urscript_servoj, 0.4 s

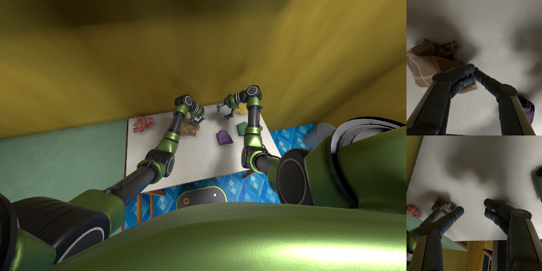R joints 18 19 84 60 -94 119, 587 -236 123, -5 39 -92, -54 -78 -31, 36, tips 0 -28 146, 12 26 146, -12 26 147. L joints -24 29 65 36 -76 113, 600 -73 60, 0 0 -100, 4 -100 0, 0, tips 0 7 145, 12 -7 147, -12 -7 146. Torso joints 647. Base. Head -11 63. Camera 97 -14 853, 44 -9 -89, -19 -98 0
servoj([0.3198, 0.3358, 1.4624, 1.0415, -1.6412, 2.0838]) # right
rq_move(181) # right
set_thumb([0.000, -0.028, 0.146]) # right
set_index([0.012, 0.026, 0.146]) # right
set_middle([-0.012, 0.026, 0.147]) # right
servoj([-0.4104, 0.5084, 1.1271, 0.6315, -1.3337, 1.9638]) # left
rq_move(255) # left
set_thumb([0.000, 0.007, 0.145]) # left
set_index([0.012, -0.007, 0.147]) # left
set_middle([-0.012, -0.007, 0.146]) # left
set_torso([0.647])
set_base([0.000, 0.000, 0.0000])
set_head([-0.1917, 1.0984])

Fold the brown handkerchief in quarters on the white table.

servoj([0.3217, 0.3371, 1.4762, 1.0598, -1.6358, 2.1495]) # right
servoj([-0.3923, 0.4400, 1.3025, 0.6147, -1.3753, 1.9800]) # left
set_thumb([0.000, -0.006, 0.138]) # left
set_index([0.012, 0.005, 0.142]) # left
set_middle([-0.012, 0.002, 0.142]) # left
set_head([-0.1933, 1.0984])
